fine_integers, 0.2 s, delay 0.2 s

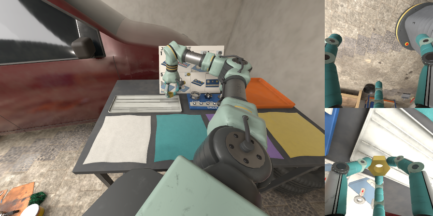R 406 -567 62, 1 0 -100, 78 63 1, 33, tips 0 -24 147, 22 13 146, -21 12 147. L 336 391 171, 0 0 -100, 0 -100 0, 142, tips 0 82 147, 71 -41 147, -71 -41 147. Base. Head -52 42. Camera 75 -67 483, 46 -58 -67, -79 -62 0
40592,-56665,6229,13504,28291,67,3323,0,-2418,14654,2196,1251,14649,-2098,1246,14665,33646,39093,17051,31407,5,-25,14210,0,8201,14657,7110,-4105,14652,-7109,-4105,14653,0,0,0,-9062,7334

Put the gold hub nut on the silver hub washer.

35992,-60843,8086,13519,28293,51,1826,0,-1362,14247,845,502,14048,-706,327,14014,33648,39104,17043,31400,5,-7,14210,0,8202,14656,7110,-4105,14652,-7110,-4105,14652,-1,2,1,-9059,7334
